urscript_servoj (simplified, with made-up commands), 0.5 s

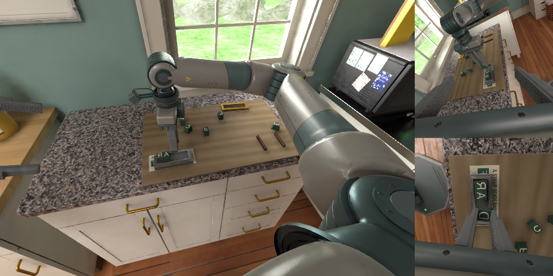R joints 81 40 -75 114 -93 101 12, 551 -187 94, 0 0 -100, 87 -49 0, 25. L joints 55 35 -19 114 -71 87 -46, 527 102 299, -3 -89 -46, -92 21 -34, 128. Torso joints 732. Base. Camera 125 -44 550, 60 -39 -70, -54 -84 0
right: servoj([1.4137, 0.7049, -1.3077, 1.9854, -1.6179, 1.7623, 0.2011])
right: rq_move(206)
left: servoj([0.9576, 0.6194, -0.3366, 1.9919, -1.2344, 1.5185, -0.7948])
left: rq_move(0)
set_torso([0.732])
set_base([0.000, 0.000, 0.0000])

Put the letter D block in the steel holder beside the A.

right: servoj([1.4172, 0.7119, -1.3292, 2.0017, -1.6179, 1.7446, 0.0444])
right: rq_move(255)
set_base([0.000, 0.000, 0.0004])
